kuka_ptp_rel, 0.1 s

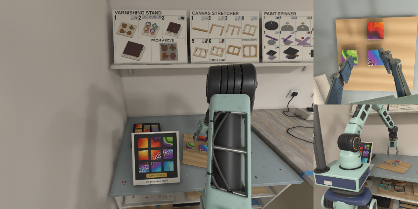R joints 13 35 -16 103 26 33 -42, 537 -217 974, 23 -2 -97, -7 -100 0, 68. Torso joints 426. Base. Camera 9 126 1585, 85 -8 -52, -9 -100 0

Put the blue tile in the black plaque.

PTP_REL {A1 0.88, A2 -0.10, A3 -0.03, A4 0.94, A5 1.06, A6 -1.06, A7 0.59}
